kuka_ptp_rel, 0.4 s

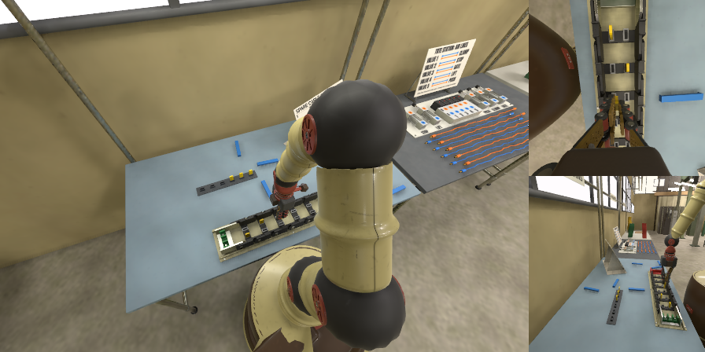R joints 27 -13 46 123 1 24 -104, 308 -138 925, 0 1 -100, 97 -24 0, 5. Torso joints 249. Base. Camera 31 147 1732, 48 -35 -81, -59 -81 0

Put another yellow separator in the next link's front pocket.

PTP_REL {A1 1.02, A2 1.47, A3 2.00, A4 -0.40, A5 0.46, A6 -3.19, A7 -1.90}
GRIP(0.0)
